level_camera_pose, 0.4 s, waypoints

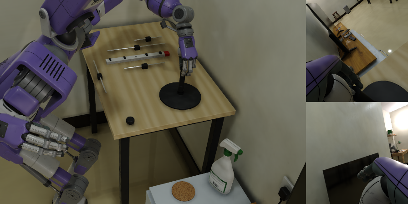R -202 631 612, 78 55 30, 56 -40 -73, 96, tips 15 -12 123, 21 106 124, 4 106 125, -13 107 122. L 166 861 1224, 0 100 1, -27 -1 96, 26, tips 15 -26 125, 24 -67 125, 6 -67 125, -10 -40 66. Base. Camera 997, 3 65 76, 100 -5 0
R449658403578555530556460427096t500500500i500500500m500500500r500500500 L542715556500600501473499596026t500500500i500500500m500500500r500500500 B500500500

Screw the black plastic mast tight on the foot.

R450658403 L541715556500600501418500557026m499500500
